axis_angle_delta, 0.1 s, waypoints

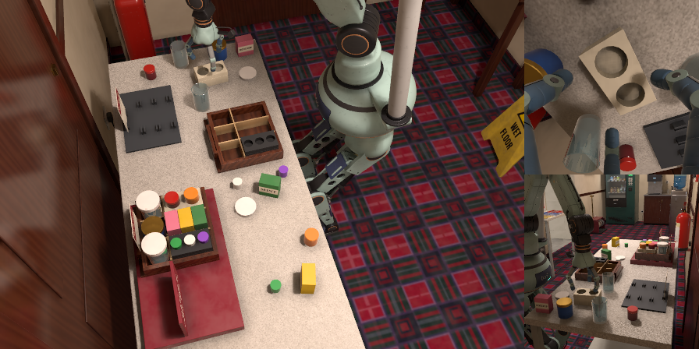R 404 -214 91, 0 1 -100, 79 61 1, 90, tips 0 -53 147, 46 27 147, -45 27 147. Base. Camera 502 1058 1260, -12 -54 -83, -97 23 0

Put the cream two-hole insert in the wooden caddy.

position: 0.0 0.0 -1.0; rotation: -0.83 -0.52 0.19 0.4; gripper: 9.0; thumb: 0.0 0.0 0.0; index: -0.1 0.1 0.0; middle: 0.0 0.0 0.0
base: -0.1 0.0 0.0
